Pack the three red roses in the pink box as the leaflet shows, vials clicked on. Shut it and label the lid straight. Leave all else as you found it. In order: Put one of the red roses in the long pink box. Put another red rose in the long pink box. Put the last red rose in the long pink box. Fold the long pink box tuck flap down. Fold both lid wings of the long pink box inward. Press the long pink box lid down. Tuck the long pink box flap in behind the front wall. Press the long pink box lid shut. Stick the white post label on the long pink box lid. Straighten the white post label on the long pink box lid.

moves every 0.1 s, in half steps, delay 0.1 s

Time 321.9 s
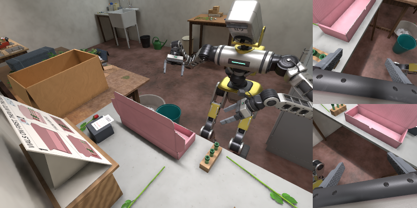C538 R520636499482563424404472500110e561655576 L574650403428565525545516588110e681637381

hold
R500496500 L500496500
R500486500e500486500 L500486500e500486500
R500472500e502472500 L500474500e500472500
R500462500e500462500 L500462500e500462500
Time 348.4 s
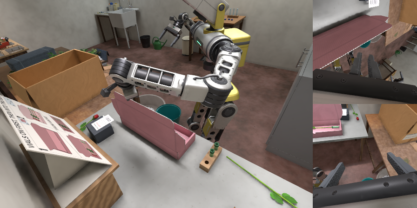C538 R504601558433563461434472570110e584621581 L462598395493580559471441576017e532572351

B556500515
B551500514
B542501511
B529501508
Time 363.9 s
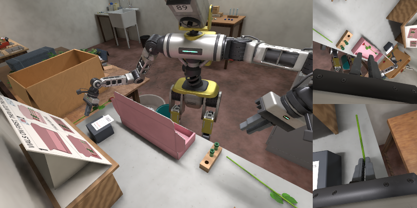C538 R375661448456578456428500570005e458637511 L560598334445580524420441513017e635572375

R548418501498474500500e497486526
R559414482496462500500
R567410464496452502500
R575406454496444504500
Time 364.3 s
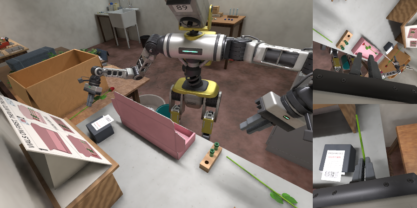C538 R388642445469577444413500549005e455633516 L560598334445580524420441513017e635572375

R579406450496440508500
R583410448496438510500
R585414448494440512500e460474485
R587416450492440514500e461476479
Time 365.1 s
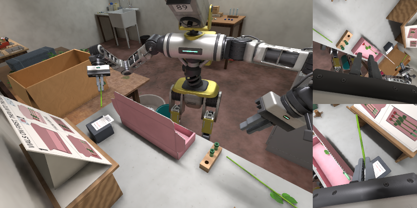C538 R427606424511570429409478465005e438619510 L560598334445580524420441513017e635572375

R601438447487446526500
R599442447485448528500
R595450450485450530500
R591458452485456528500e461428469
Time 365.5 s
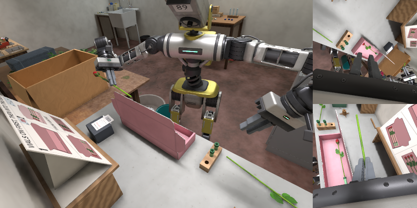C538 R448593413524568430436457436005e428604504 L560598334445580524420441513017e635572375

R583468458487462526500e469442459
R573474462487466526500e480478431
R575478458487466528500e489506400
R587482452485464534500e497508376
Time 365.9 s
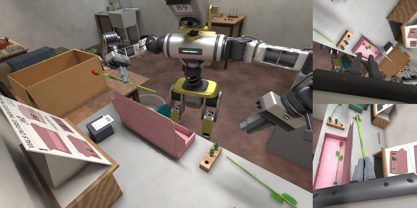C538 R466588404529567432466440427005e423598489 L560598334445580524420441513017e635572375

R599484449483462540500
R605490447483460544500
R605498445483460546500
R605506445485460548500
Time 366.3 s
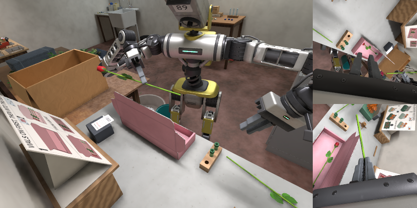C538 R489586392527568432511427432005e427596458 L560598334445580524420441513017e635572375

R603512445485462550500
R601520445485464550500
R601528447485464552500
R599536449485464554500
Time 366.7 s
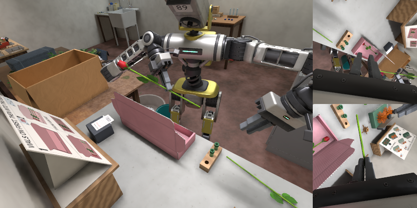C538 R512590380520569431556434450005e441589434 L560598334445580524420441513017e635572375

R595542452487466554500
R591546454487466554500e582478436
R587552454489466554500
R585558458491466554500
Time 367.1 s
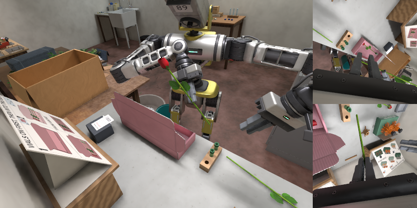C538 R533601370509568428589462475005e459582419 L560598334445580524420441513017e635572375

R577558462491468550500
R567554468491472544500
R553546475493478534500
R534532485495484522500
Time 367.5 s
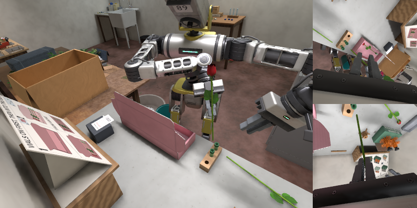C538 R548612363501565424600494497005e476578413 L560598334445580524420441513017e635572375

R518518490498490512500
hold
hold
hold
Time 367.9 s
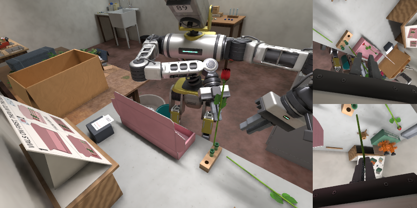C538 R550614362501564423600500502005e478578412 L560598334445580524420441513017e635572375

R500506500
R500510500
R500518498
R500526498502500502500e502516500
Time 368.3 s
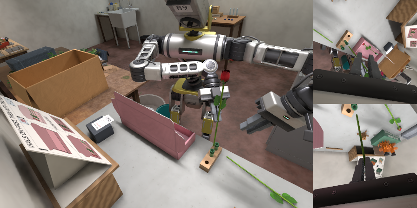C538 R550617362501564423600500501005e478579412 L560598334445580524420441513017e635572375

R498534500e504522500
R498542500e498524502
R500544500
R500546500
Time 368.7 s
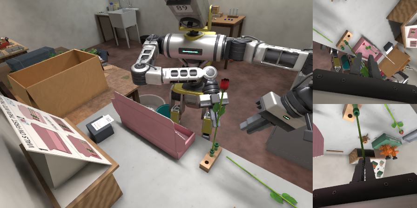C538 R550625361501565424600501501005e479584412 L560598334445580524420441513017e635572375

R500548500
R500544500
R502540502
R500536500
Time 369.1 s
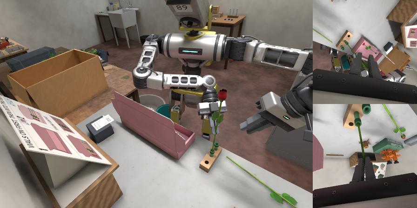C538 R550635362501565424600501501005e479589413 L560598334445580524420441513017e635572375

R500530500
R500522500
R498522500
R498524500
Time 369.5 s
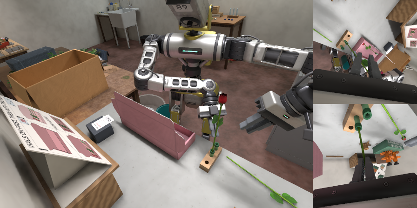C538 R551638361501563422600501502005e480590413 L560597335445580523420441513017e635572375

R498526500
hold
hold
R496520500
R496510500
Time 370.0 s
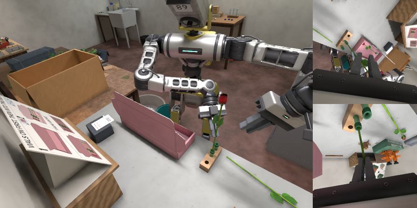C538 R551638361501562422600501502005e480591413 L560598335445580523420441513017e635572375

R498494502
R498474502e494492500
R498450502e494478498
R494440506502498502500e490466498
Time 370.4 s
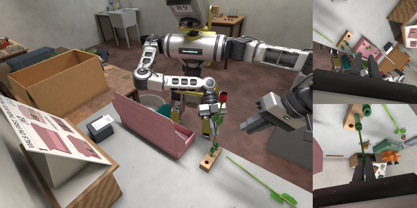C538 R550632361501565424600500502005e479588413 L560598334445580524420441513017e635572375

R482440518506490512500e478458501
R467448529511482520500
R447466545517476530500
R432484558525472541500
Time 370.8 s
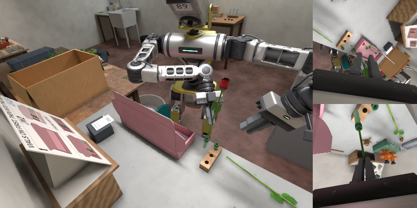C538 R543621368500571429598515515005e471577414 L560598334445580524420441513017e635571375

R420506568531474547500
R414526574535476547500e461474519
R410542576539482545500
R410552576543486545500
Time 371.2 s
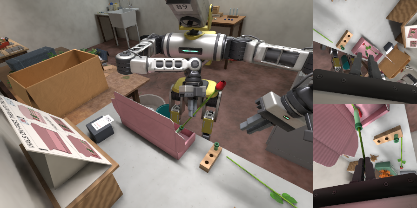C538 R522627386481585451581541542005e462571418 L560598334445580524420441513017e635572375

R410560576547490541500
R410566574551494537500
R410570574553498533500
R414572574555500529500e484510508
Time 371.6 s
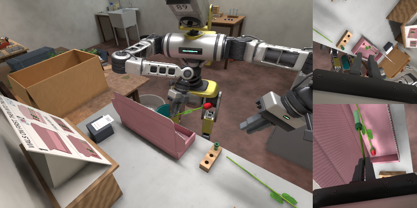C538 R502642402459590485567541562005e457572421 L560598334445580524420441513017e635572375

R416570572555502523500e488512508
R418566568556506519500
R426560560554508515500
R439550550546506511500
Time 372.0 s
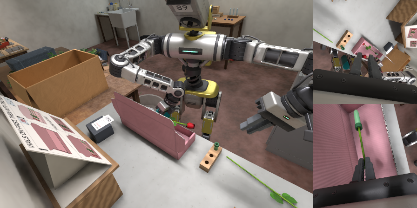C538 R486655415447583519565524572005e453578423 L560598334445580524420441513017e635572375

R457534537532504507500
R473520521520504503500
R488510510
hold
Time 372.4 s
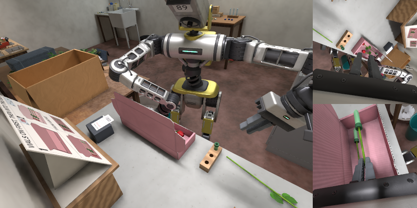C538 R480660421446577535566514574005e451582424 L560598334445580524420441513017e635572375

hold
hold
R500506498
R500516498
R498530496
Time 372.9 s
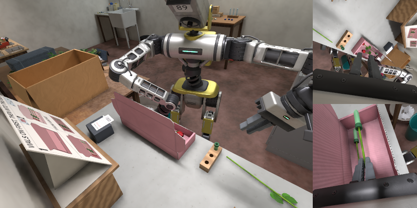C538 R480661421446577534566514574005e451583424 L560598334445580524420441513017e635572375

R496542496
R496546496
R496546494498500500500
R498540496
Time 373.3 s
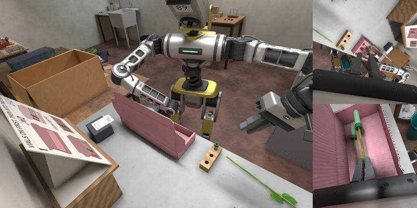C538 R479670420446577534566514574005e453589424 L560598334445580524420441513017e635572375

R498532496
R498520496
R500512500500500500512
R500506500
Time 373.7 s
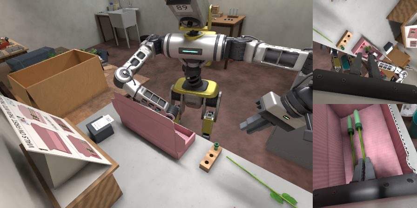C538 R478676419446577534566514574005e455592424 L560598334445580524420441513017e635572375

hold
hold
hold
hold
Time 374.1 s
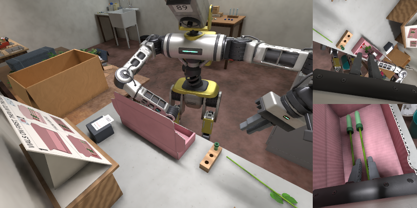C538 R478677419446577534566514574017e455593424 L560598334445580524420441513017e635572375

hold
hold
hold
hold
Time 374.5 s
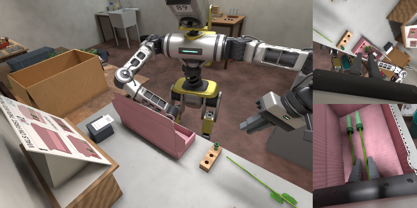C538 R478677419446577534566514573017e455592424 L560598334445580524420441513017e635572375

hold
hold
hold
hold
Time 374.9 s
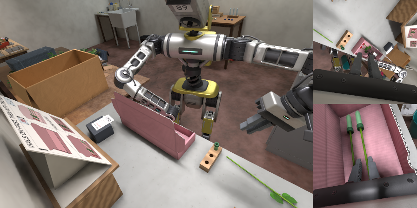C538 R478677419446577534566514573017e455592424 L560598334445580524420441513017e635572375

hold
hold
hold
hold
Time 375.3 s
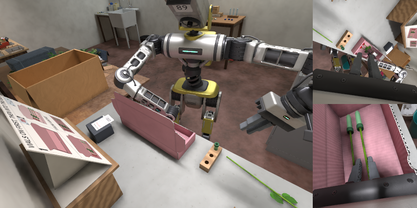C538 R478677419446577534566514573017e455592424 L560598334445580524420441513017e635572375

hold
hold
hold
hold
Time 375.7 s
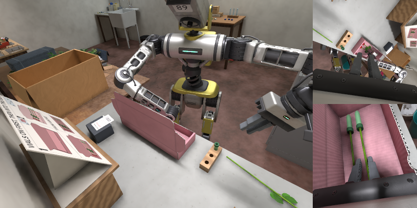C538 R478677419446577534566514573017e455592424 L560598334445580524420441513017e635572375

hold
hold
hold
hold
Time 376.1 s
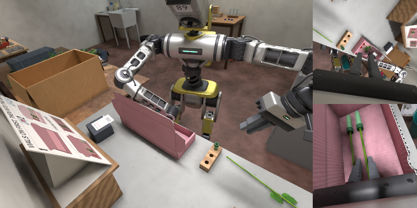C538 R478677419446577534566514573017e455592424 L560598334445580524420441513017e635572375

hold
hold
hold
hold
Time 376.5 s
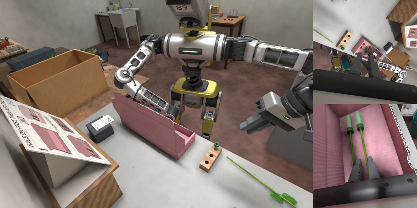C538 R478677419446577534566514573017e455592424 L560598334445580524420441513017e635572375

hold
hold
hold
hold
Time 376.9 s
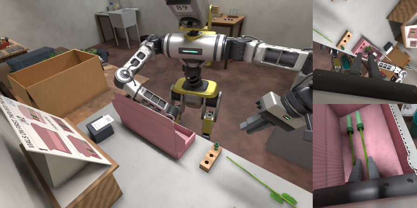C538 R478677419446577534566514573017e455592424 L560598334445580524420441513017e635572375

hold
hold
hold
hold
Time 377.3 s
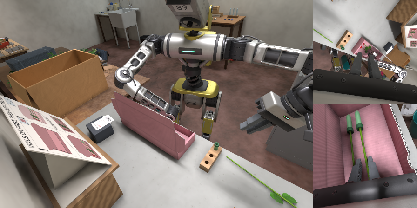C538 R478677419446577534566514573017e455592424 L560598334445580524420441513017e635572375

hold
hold
hold
hold
